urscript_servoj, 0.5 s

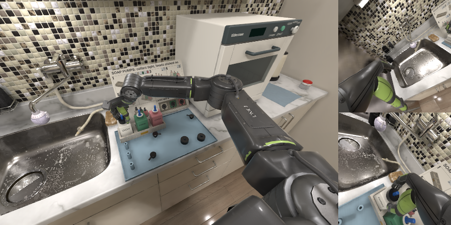R joints 89 29 -90 86 69 -58 35, 589 -59 978, -2 -1 -100, 89 46 -2, 44, tips 15 17 124, 24 76 125, 6 77 125, -10 40 61, -22 40 55. L joints 11 107 31 102 105 -91 20, 363 422 1268, 0 0 -100, -100 0 0, 96, tips 15 12 123, 21 -106 124, 4 -106 125, -13 -107 122, -28 -104 102. Torso joints 428. Base. Head -28 41. Camera 97 -38 1405, 66 -36 -66, -47 -88 0
servoj([1.5494, 0.5037, -1.5722, 1.4951, 1.2077, -1.0186, 0.6101]) # right
rq_move(137) # right
set_thumb([0.015, 0.017, 0.124]) # right
set_index([0.024, 0.076, 0.125]) # right
set_middle([0.006, 0.077, 0.125]) # right
set_ring([-0.010, 0.040, 0.061]) # right
set_little([-0.022, 0.040, 0.055]) # right
servoj([0.1923, 1.8618, 0.5413, 1.7869, 1.8411, -1.5815, 0.3578]) # left
rq_move(0) # left
set_thumb([0.015, 0.012, 0.123]) # left
set_index([0.021, -0.106, 0.124]) # left
set_middle([0.004, -0.106, 0.125]) # left
set_ring([-0.013, -0.107, 0.122]) # left
set_little([-0.028, -0.104, 0.102]) # left
set_torso([0.428])
set_base([0.000, 0.000, 0.0000])
set_head([-0.4893, 0.7168])

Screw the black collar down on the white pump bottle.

servoj([1.4422, 0.3938, -1.3453, 1.0422, 1.8443, -1.2075, -0.8366]) # right
rq_move(154) # right
set_thumb([0.015, 0.022, 0.124]) # right
set_index([0.023, 0.071, 0.125]) # right
set_middle([0.006, 0.072, 0.125]) # right
set_ring([-0.010, 0.040, 0.066]) # right
set_little([-0.021, 0.039, 0.060]) # right
servoj([0.1930, 1.8605, 0.5407, 1.7861, 1.8402, -1.5824, 0.3563]) # left
set_base([0.000, 0.000, -0.0003])
